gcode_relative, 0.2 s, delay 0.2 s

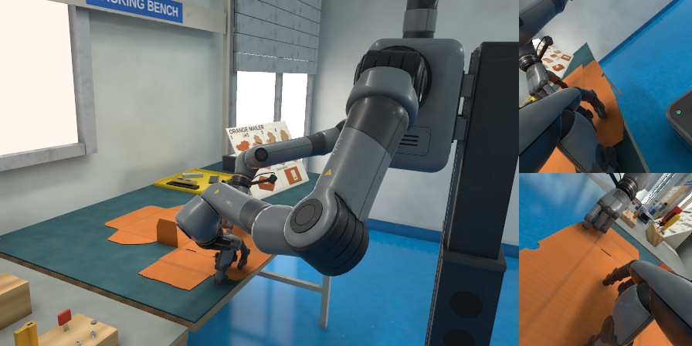R 497 -55 836, 0 1 -100, 8 100 1, 64, tips 17 -9 122, 28 99 125, 6 44 75, -13 40 67. L 393 155 822, 0 -11 -99, 0 99 -11, 27, tips 18 -17 107, 27 -76 109, 6 -44 75, -13 -40 67. Base. Camera -16 931 1299, 39 -89 -24, -91 -41 4

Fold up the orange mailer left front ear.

T1 G91 G1 X0.4 Y-0.4 Z0.1 A0.0 B0.0 C0.0 S49.0
T2 G91 G1 X-0.1 Y-0.6 Z0.3 A0.0 B0.0 C0.0 S26.4
T2 M100 (thumb) -0.9 -0.1 1.0
